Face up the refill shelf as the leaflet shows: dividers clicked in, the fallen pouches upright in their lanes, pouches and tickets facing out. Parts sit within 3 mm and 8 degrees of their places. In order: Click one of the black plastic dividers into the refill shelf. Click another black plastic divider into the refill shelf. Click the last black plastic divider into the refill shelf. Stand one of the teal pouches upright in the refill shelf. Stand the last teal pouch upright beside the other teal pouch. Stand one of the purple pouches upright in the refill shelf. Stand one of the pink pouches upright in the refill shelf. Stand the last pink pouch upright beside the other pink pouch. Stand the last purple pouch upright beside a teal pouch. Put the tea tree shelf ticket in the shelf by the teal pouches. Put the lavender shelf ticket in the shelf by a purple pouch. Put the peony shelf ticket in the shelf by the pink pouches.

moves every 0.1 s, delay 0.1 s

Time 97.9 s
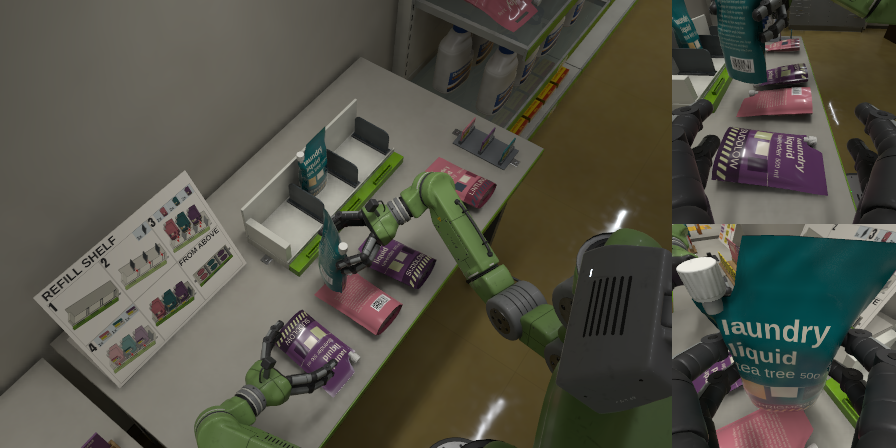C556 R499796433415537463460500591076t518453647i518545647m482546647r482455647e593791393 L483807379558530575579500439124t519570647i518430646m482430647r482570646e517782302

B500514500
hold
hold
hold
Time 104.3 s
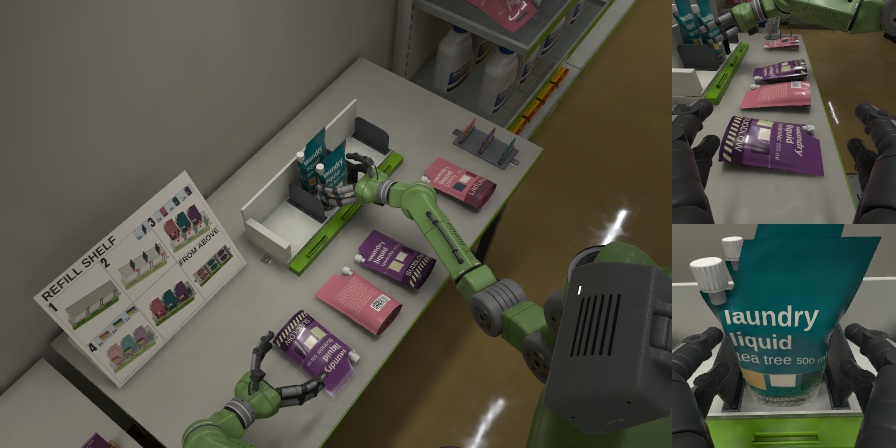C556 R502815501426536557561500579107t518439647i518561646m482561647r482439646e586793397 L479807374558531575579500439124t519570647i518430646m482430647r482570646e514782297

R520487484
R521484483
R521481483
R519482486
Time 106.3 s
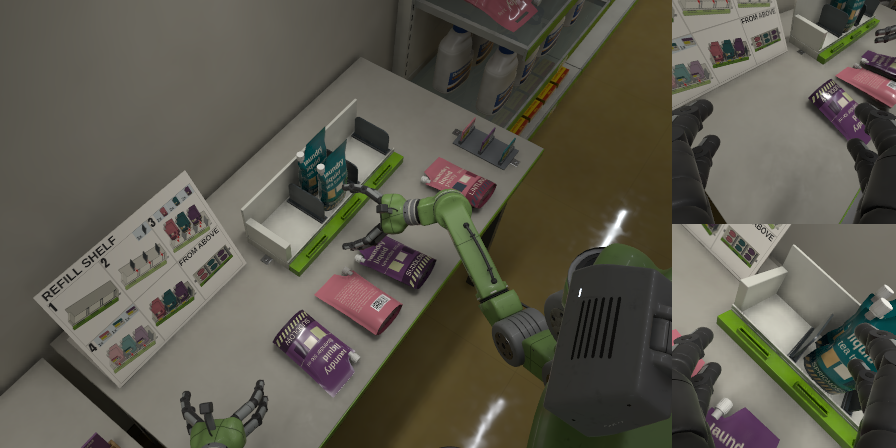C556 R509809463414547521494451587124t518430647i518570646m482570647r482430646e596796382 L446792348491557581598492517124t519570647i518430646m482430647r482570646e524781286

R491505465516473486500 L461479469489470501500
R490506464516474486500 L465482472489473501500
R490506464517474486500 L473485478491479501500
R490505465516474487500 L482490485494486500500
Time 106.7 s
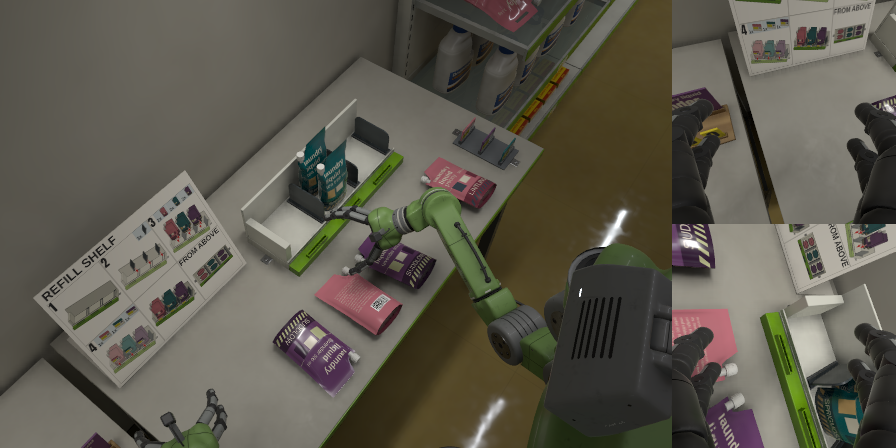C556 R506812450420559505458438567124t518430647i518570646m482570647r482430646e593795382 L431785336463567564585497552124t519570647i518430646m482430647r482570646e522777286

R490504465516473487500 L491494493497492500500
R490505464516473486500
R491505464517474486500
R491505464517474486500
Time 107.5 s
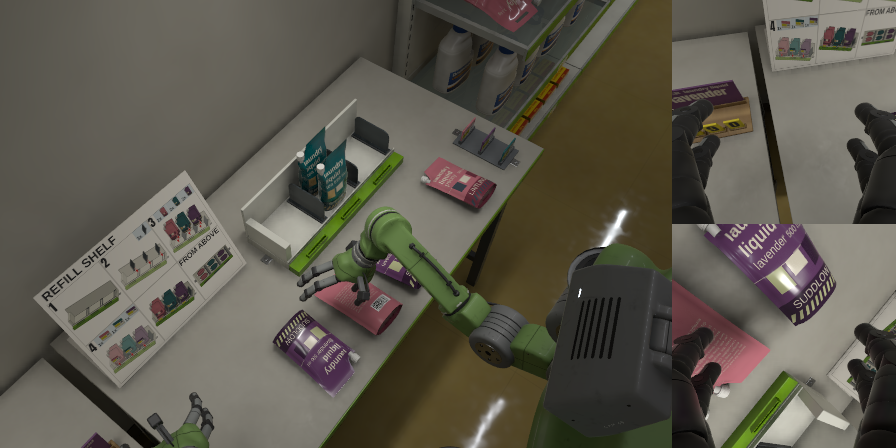C556 R497818418456590492413456479124t518430647i518570646m482570647r482430646e583791380 L425783332455571555577500564124t519570647i518430646m482430647r482570646e520775287

R490506463517474487500 L501499499
R491506463517474487500
R491505466515476488500
R492504470513480489500
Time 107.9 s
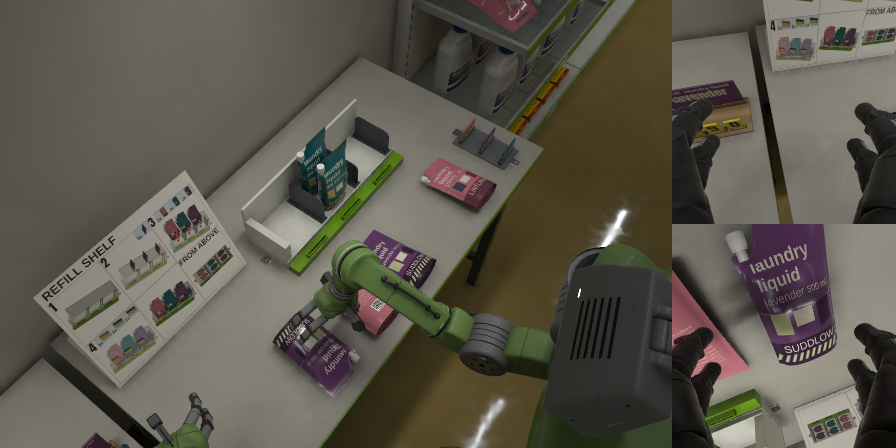C556 R493821403475597503423482439124t518430647i518570646m482570647r482430646e576790375 L425783332455571555577500564124t519570647i518430646m482430647r482570646e520775287

R494504476510484491500
R497503484507489494500
R499501492
R501500497501498500500
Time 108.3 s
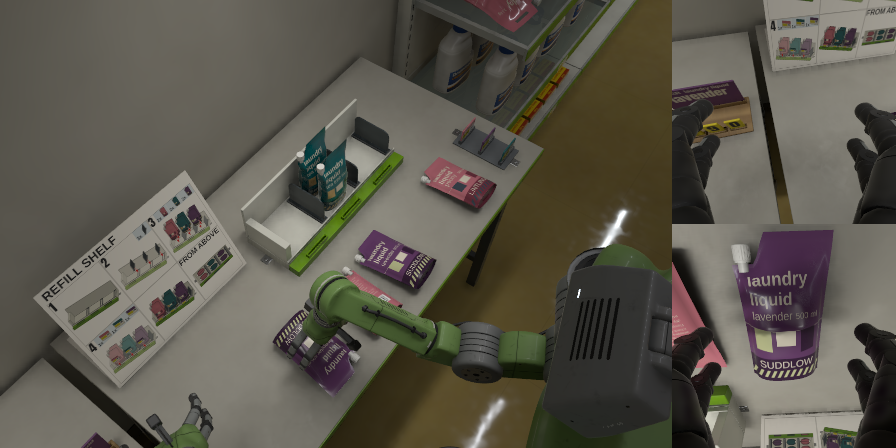C556 R491823394486598512436500423124t518430647i518570646m482570647r482430646e571788370 L425783332455571555577500564124t519570647i518430646m482430647r482570646e520775287

R502499500
hold
hold
hold
R501500501
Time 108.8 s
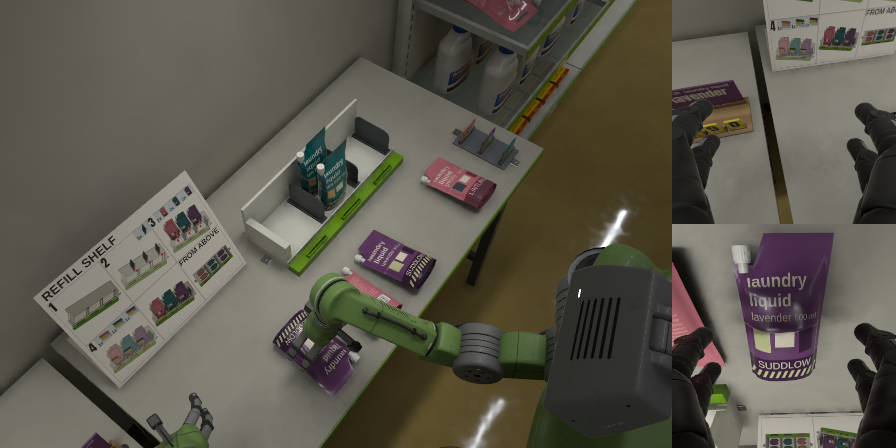C556 R491823394485598512437500423124t518430647i518570646m482570647r482430646e571789370 L425783332455571555577500564124t519570647i518430646m482430647r482570646e520775287

R502500502
R502500501
hold
hold
R501510499502501502500
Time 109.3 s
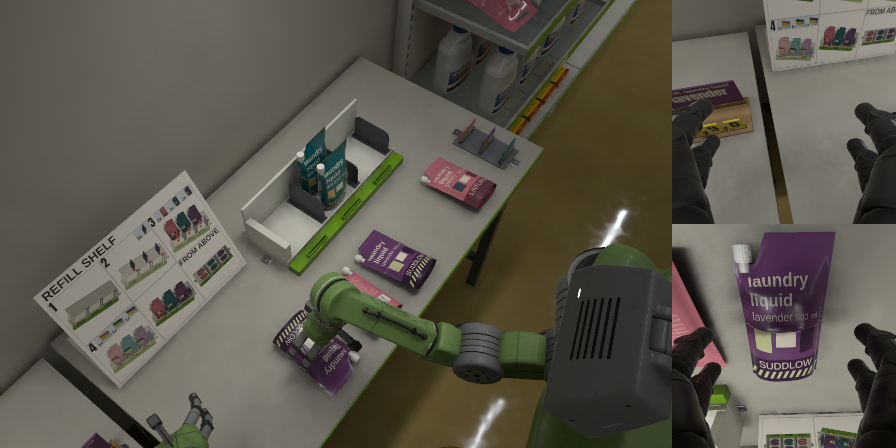C556 R491823394485598512437500423124t518430647i518570646m482570647r482430646e571789370 L425783332455571555577500564124t519570647i518430646m482430647r482570646e520775287

R501521499504501505500
R502527499505501506500
R502525499506500507500
R502524499506500507500
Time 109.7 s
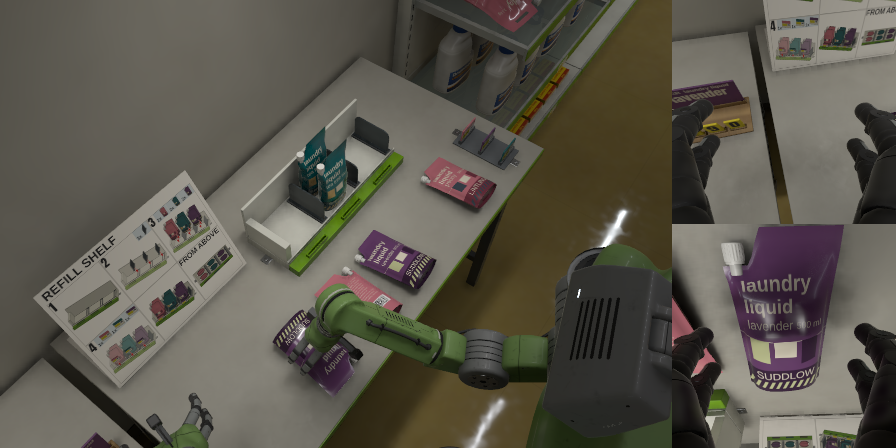C556 R491829394481597516436500423124t518430647i518570646m482570647r482430646e575794368 L425783332455571555577500564124t519570647i518430646m482430647r482570646e520775287

R502522499505500506500t500503500i500497500m500498500r500504500
R502520499504500505500t500509500i500491500m500492500r500509500
R502517499504500505500t500512500i500488500m500489500r500512500
R502510500t500510500i500488500m500489500r500512500
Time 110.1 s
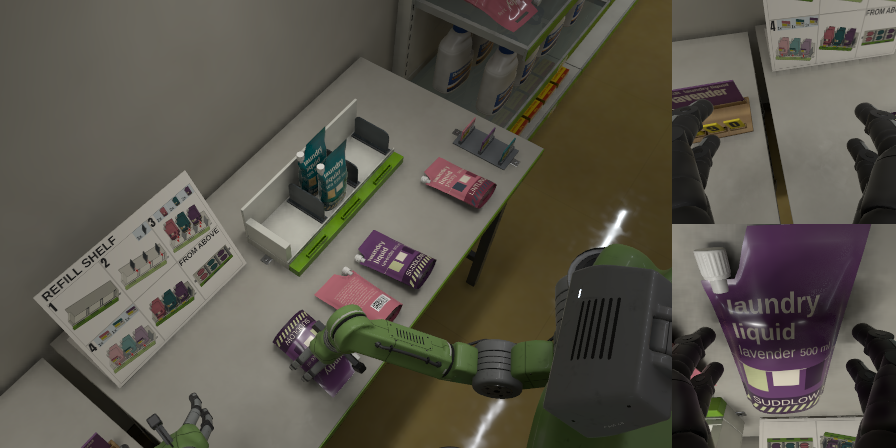C556 R491840394473593524436500424116t518434647i518566647m482567647r482434647e582800366 L425783332455571555577500564124t519570647i518430646m482430647r482570646e520775287

R501503500t500506500i500488500m500489500r500512500
Rt500505500i500488500m500489500r500512500
Rt500506500i500494500m500490500r500506500
Rt500508500i500494500m500496500r500506500
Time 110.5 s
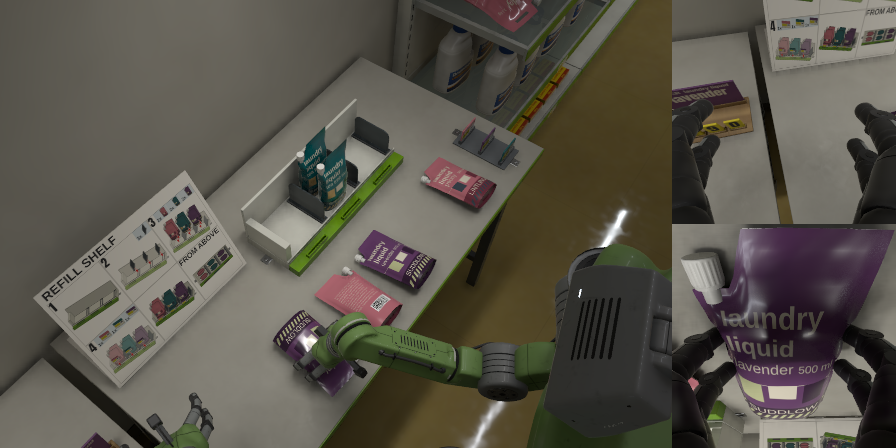C556 R491842394470592526436500424095t518443647i518554646m482554647r482446646e584802366 L425783332455571555577500564124t519570647i518430646m482430647r482570646e520775287

Rt500509500i500494500m500495500r500506500
Rt500508500
Rt500503500
Rt500503500m500495500
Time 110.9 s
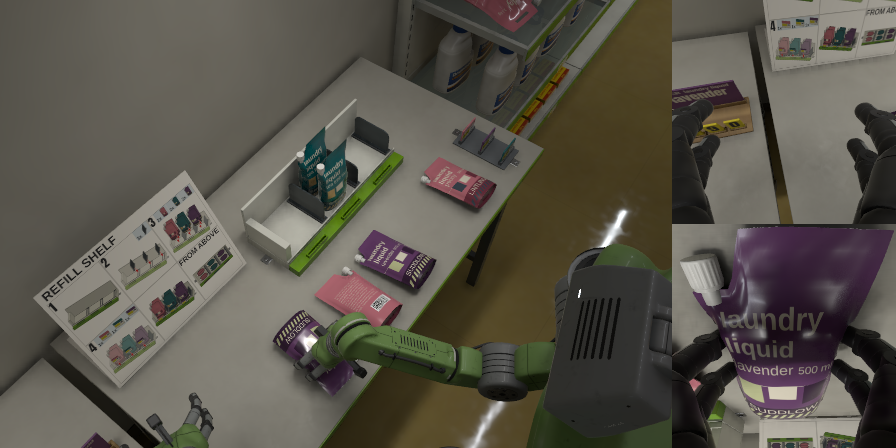C556 R491842394470592526436500424086t518449647i518551646m482551647r482449646e584802366 L425783332455571555577500564124t519570647i518430646m482430647r482570646e520775287

R501500500t500503500
Rt500504500
Rt500502500r500505501
Rt500506500i500489500m500490500r500511500
Rt500508500i500486500m500488500r500514500
Rm500488500
Rt500508500i500488500m500489500r500512500
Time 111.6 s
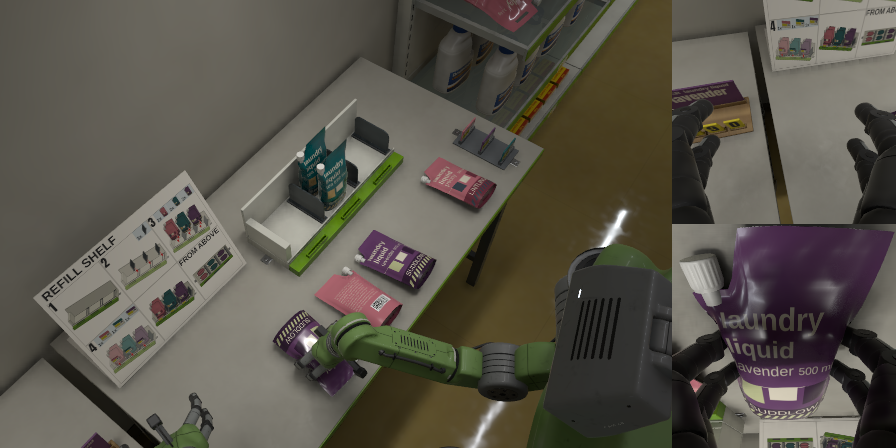C556 R491842394470592526436500424080t518451646i518547646m482547646r482453646e584802366 L425783332455571555577500564124t519570647i518430646m482430647r482570646e520775287

Rt500508500i500489500m500490500
Rt500508500i500489500r500510500
Rt500507500i500491500m500493500r500508500
Rt500506500i500493500m500495500r500506500
Rt500504500i500495500m500496500r500504500
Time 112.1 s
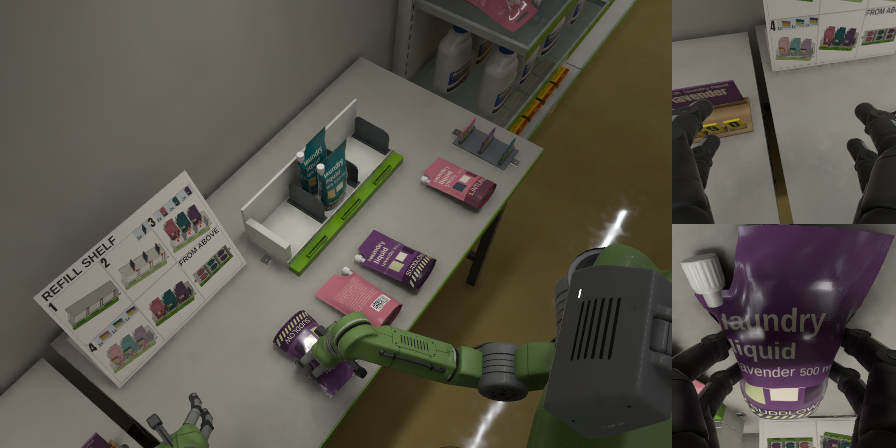C556 R491842394470592525436500424074t518454647i518544647m482544647r482457647e584802366 L425783332455571555577500564124t519570647i518430646m482430647r482570646e520775287

R500499500499501500500t500503500i500496500m500497500r500503500
R497495498495505496500i500496500m500497500r500502500
R493491496491509493500i500496500m500497500
R489486495488513490500t500503500i500497500m500497500r500503500
R487483494485516488500
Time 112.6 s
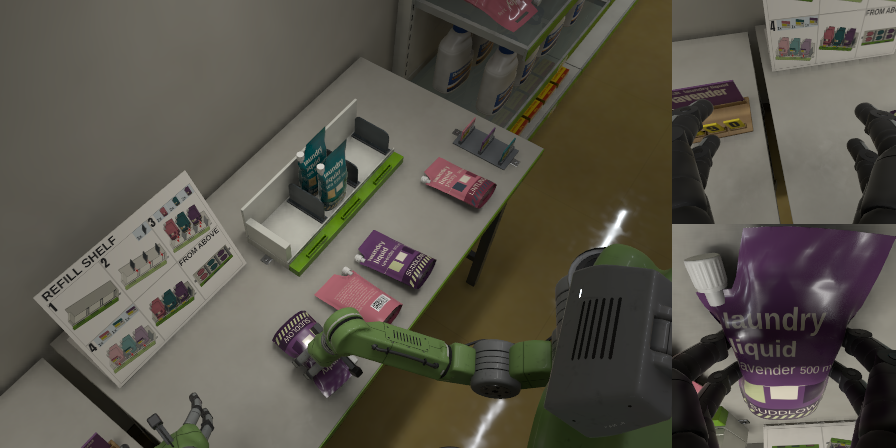C556 R490841393476595521430499428076t518453647i518545647m482545647r482455647e579799367 L425783332455571555577500564124t519570647i518430646m482430647r482570646e520775287

R486481495484517488500m500497500
R487481496484518489500
R487482498484519491500r500503500
R486484500485521494500
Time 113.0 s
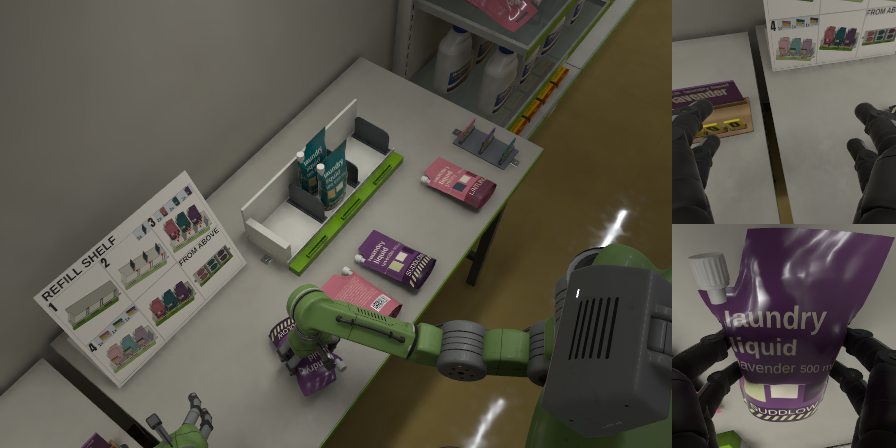C556 R484835390496600503415498448077t518452647i518546647m482546647r482455647e561786372 L425783332455571555577500564124t519570647i518430646m482430647r482570646e520775287

R486486503486522497500
R486488504487523499500t500504500i500495500m500495500r500505500
R486488504488523500500t500505500i500494500m500494500r500506500
R487489505488523500500
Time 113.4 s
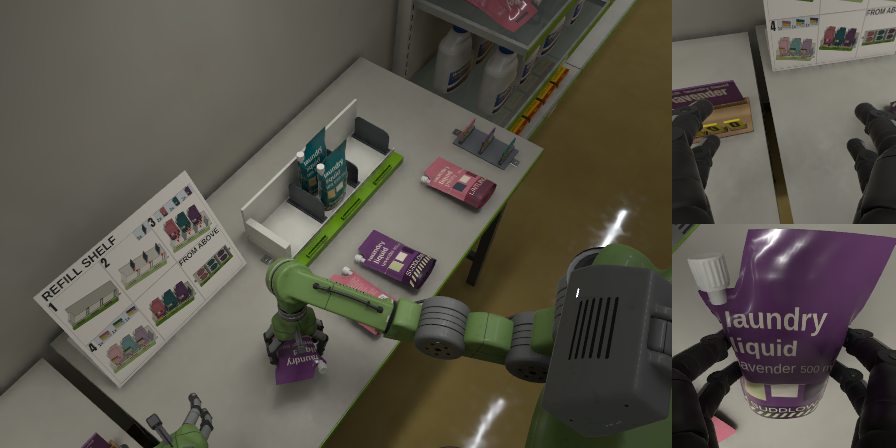C556 R478830390500598483402496478077t518453647i518546647m482547647r482454647e552775379 L425783332455571555577500564124t519570647i518430646m482430647r482570646e520775287

R487488505488523500500
R487488505488524500500
R487489505488524501500t501503500i500495500m500496500r500504500e498497512 Le499499500
R488489505488523502500i500496500
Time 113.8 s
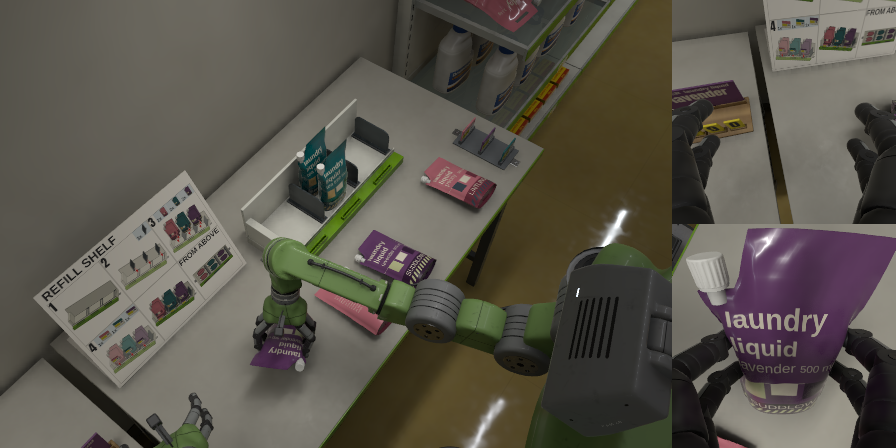C556 R471826392492594467401497513076t518453647i518545647m482546647r482455647e548769384 L425783332455571555577500564124t519570647i518430646m482430647r482570646e521775287

R491489506490524503500
R494489507491524505500
R499491508492524506500t500504500i500495500m500495500r500505500
R502492509493524508500
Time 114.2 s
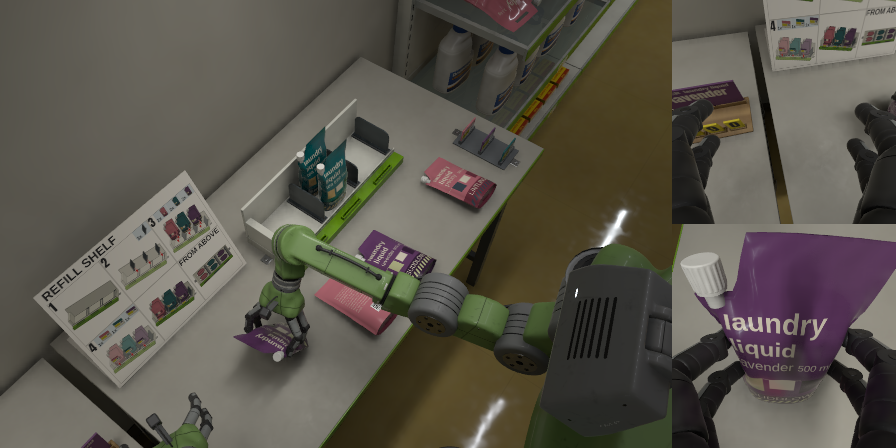C556 R466822394476588458412498547077t519453647i518545647m482546647r482455647e552771387 L425783332455571555577500563124t519570647i518430646m482430647r482570646e521774287

R503493510494524508500
R503493510495525508500
R503492510495525509500r500503500
R504492509495524509500i500496500m500496500
